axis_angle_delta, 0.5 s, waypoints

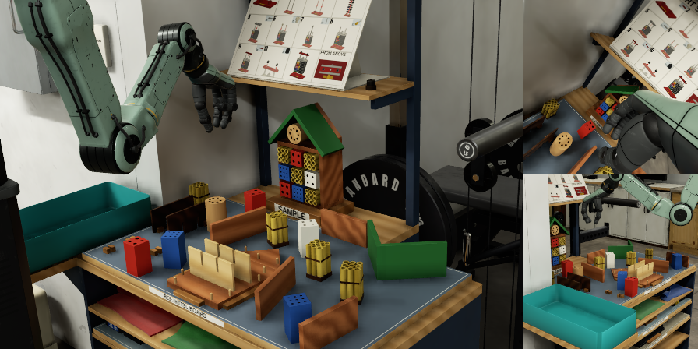R 597 225 1036, 2 -1 -100, 98 22 2, 23, tips 19 35 148, 31 77 150, 8 77 150, -14 48 79. Base. Camera -470 -1147 1473, 63 71 -32, 73 -68 -6

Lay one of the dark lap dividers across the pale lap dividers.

position: -0.9 4.9 -8.8; rotation: 0.00 0.01 1.00 33.5; gripper: 2.4; index: 0.0 0.0 0.0; middle: 0.0 0.0 0.0; ring: 0.0 0.1 0.0
base: 0.0 0.0 0.0
